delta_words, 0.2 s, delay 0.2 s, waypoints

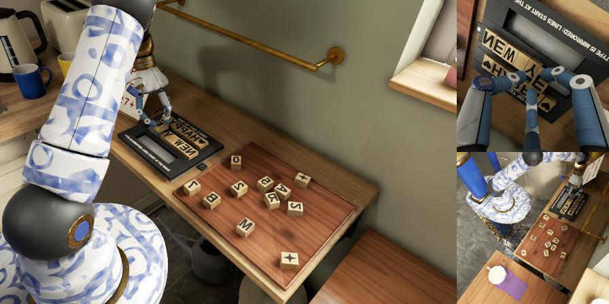R -165 532 751, 24 94 -24, -67 33 67, 27, tips 0 -19 145, 21 9 146, -20 9 146. Base. Camera 605, 3 65 76, 100 -4 0

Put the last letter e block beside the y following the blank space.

R left 2 down 2 away 2 tipaway 0 close 14t500500500i493499498m507499498 B501500500
